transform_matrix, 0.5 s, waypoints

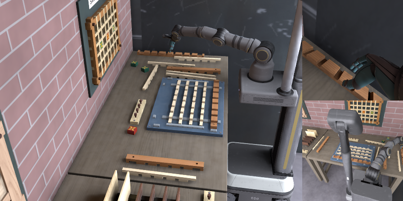R 638 -338 31, 24 0 -97, 1 -100 0, 36, tips 13 15 105, 17 63 106, 3 63 105. Base. Camera 319 1924 1072, 17 -83 -54, -98 -19 -2
matrix: 0.970 0.007 0.244 0.638 0.007 -1.000 0.004 -0.338 0.244 -0.002 -0.970 0.031; gripper: 0.036; thumb: 0.013 0.015 0.105; index: 0.017 0.063 0.106; middle: 0.003 0.063 0.105
base: 0.000 0.000 0.000

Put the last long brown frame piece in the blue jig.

matrix: 0.970 0.008 0.244 0.637 0.007 -1.000 0.003 -0.337 0.244 -0.002 -0.970 0.008; gripper: 0.029; thumb: 0.013 0.020 0.105; index: 0.017 0.058 0.106; middle: 0.003 0.059 0.105
